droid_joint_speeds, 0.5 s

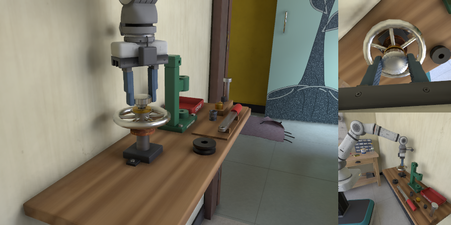R joints 0 39 72 0 69 -168, 700 0 140, 0 0 -100, -20 -98 0, 43. Torso joints 426. Camera 214 382 314, 68 -66 -32, -69 -72 0

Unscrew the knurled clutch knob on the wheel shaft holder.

[0.00, 0.01, -0.01, 0.01, 0.01, -0.02, 0.47, 0.000]
